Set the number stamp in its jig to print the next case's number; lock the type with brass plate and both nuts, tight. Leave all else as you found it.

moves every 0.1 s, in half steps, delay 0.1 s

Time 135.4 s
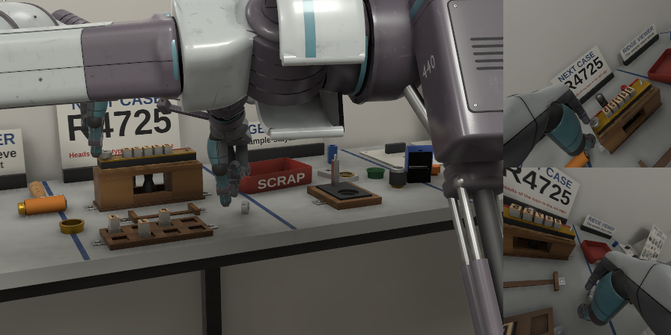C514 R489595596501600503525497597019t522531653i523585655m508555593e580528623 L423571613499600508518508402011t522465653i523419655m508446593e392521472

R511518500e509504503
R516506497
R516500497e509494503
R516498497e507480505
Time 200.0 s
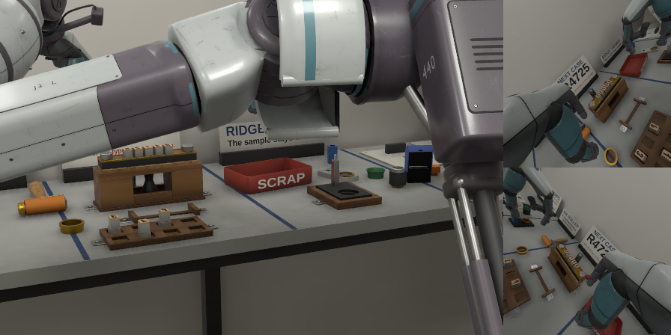C514 R492553614500600500422500562038t521518654i521598655m509554593e624472621 L421553584500600500497500400038t521482653i521402655m508446593e400543455

hold
R500500500
hold
hold
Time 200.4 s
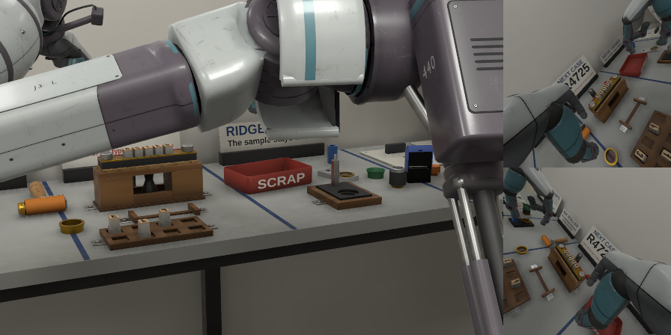C514 R492553614500600500422500562038t521518654i521598655m509554593e624473621 L421553584500600500497500400038t521482653i521402655m508446593e400543455

hold
hold
hold
hold
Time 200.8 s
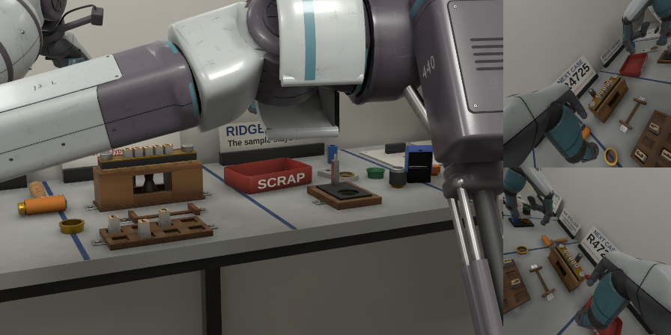C514 R492553614500600500422500562038t521518654i521598655m509554593e624473621 L421553584500600500497500400038t521482653i521402655m508446593e400543455

hold
hold
hold
hold
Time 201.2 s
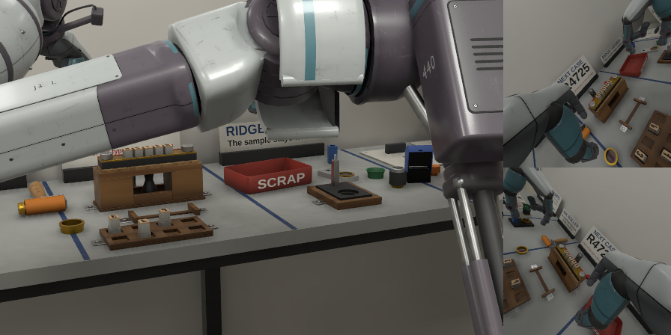C514 R492553614500600500422500562038t521518654i521598655m509554593e624473621 L421553584500600500497500400038t521482653i521402655m508446593e400543455

done
